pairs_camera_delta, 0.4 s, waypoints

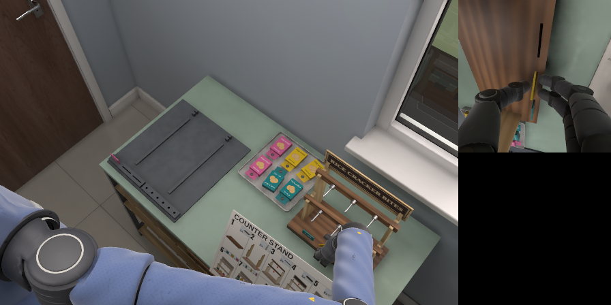R 347 341 1619, -2 28 96, -66 71 -23, 14, tips 0 -19 177, 15 17 177, -15 17 178. Base. Camera 1620, -4 -53 -85

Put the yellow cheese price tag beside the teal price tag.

position x=+4 y=+1 z=-5 rotation rx=+0.6 ry=+0.2 rz=+0.1 grip=+3 thumb thumb_x=+0 thumb_y=+0 thumb_z=+0 index index_x=+0 index_y=+4 index_z=+2 middle middle_x=+0 middle_y=-1 middle_z=+0 | base forward=+0 left=+0 turn_left=+0.0
